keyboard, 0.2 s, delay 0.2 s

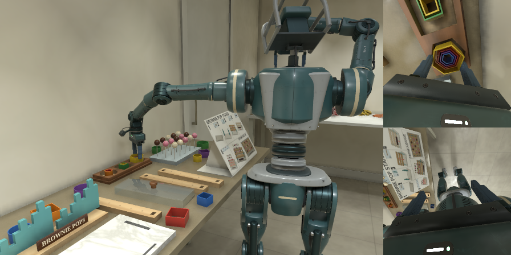R 458 25 1387, 0 100 0, 96 0 -27, 110. L -299 470 1487, 0 100 0, -51 0 86, 66. Base. Camera 527, 0 21 98, 100 2 0

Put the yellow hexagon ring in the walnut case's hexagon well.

L> f5 s1 x4
